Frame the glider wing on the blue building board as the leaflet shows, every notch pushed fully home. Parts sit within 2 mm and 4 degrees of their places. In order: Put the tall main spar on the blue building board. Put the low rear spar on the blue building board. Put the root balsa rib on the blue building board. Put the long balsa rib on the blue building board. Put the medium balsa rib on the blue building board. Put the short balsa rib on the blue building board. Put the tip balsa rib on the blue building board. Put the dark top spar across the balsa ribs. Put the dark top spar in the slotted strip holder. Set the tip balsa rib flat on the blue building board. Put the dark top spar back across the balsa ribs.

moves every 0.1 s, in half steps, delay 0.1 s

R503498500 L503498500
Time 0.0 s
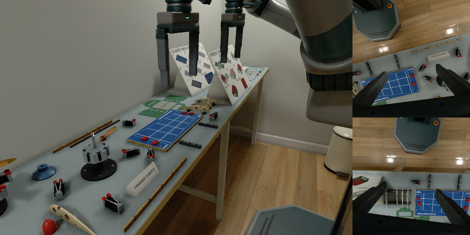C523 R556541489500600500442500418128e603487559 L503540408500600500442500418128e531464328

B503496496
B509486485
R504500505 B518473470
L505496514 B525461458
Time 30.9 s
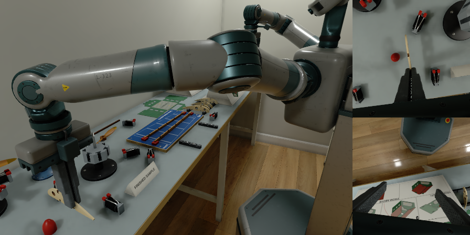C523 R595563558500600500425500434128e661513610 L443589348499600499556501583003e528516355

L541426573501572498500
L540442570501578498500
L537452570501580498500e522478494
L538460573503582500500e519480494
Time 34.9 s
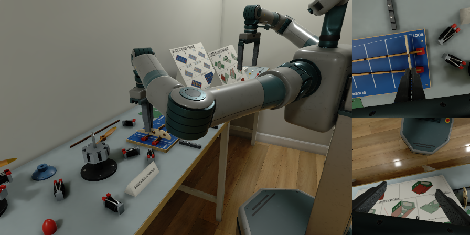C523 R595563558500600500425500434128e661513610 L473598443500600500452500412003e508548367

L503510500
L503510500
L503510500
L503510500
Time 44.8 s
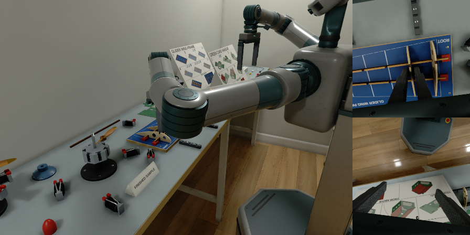C523 R595563558500600500425500434128e661513610 L485602453500600500452500412018e505550372

L503478500
L503460502
L510442513498500496500
L522436527493500490500e470486550
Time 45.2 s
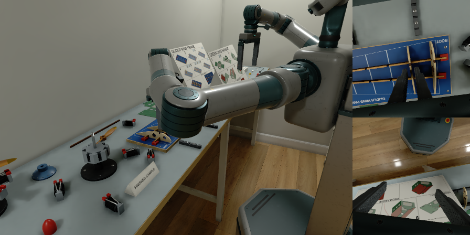C523 R595563558500600500425500434128e661513610 L486597453500600500452500412018e504549373

L540438550488500479500e452484584
L554448568481500468500e442480611
L565458581479500462500
L569462584477500458500e447478635
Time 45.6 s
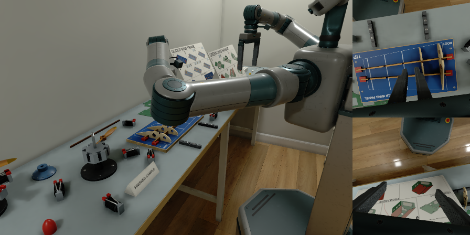C523 R595563558500600500425500434128e661513610 L493588464516598491452500412018e495546389

L571466585477500458500e458468626
L567470580479500462500e469460619
L556474569484500471500e481458593
L542482554490500483500e490462567
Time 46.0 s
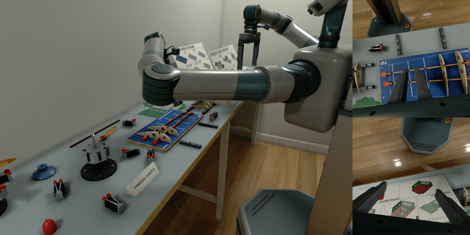C523 R595563558500600500425500434128e661513610 L504583478538590479452500412018e489540409

L524488531
L512494514500500497500
hold
hold
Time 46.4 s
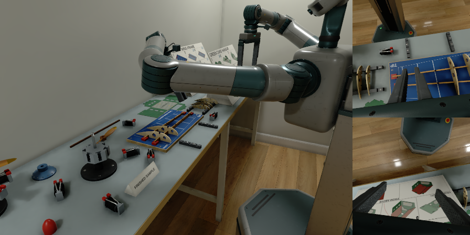C523 R595563558500600500425500434128e661513610 L507581482541588477452500412018e489537414

hold
B500499500
B503491500
B508477500
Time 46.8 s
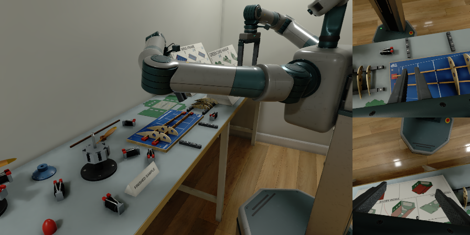C523 R595563558500600500425500434128e661513610 L507582482541588478452500412018e489537414

B514463500
B518453499
B519449499
B517453500
